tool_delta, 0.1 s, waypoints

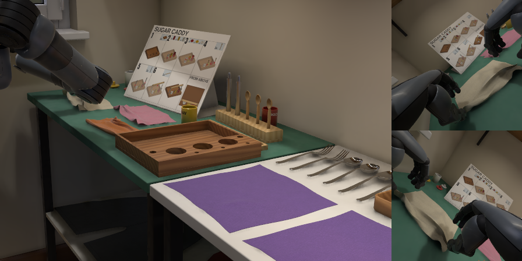R -393 383 1770, 19 97 17, 74 -25 62, 37, tips 16 20 124, 26 74 125, 6 74 125, -15 74 121. L -483 385 1923, 21 97 9, -90 23 -36, 37, tips 16 -20 124, 26 -74 124, 6 -74 125, -15 -74 121. Base. Camera 1264, 0 29 96, 100 -2 0

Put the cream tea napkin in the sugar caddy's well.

R501502515507500500503t500499500i500501500m500502500r500502500 L497498515499500500503t500501500i500498500m500499500r500499500 B500500500
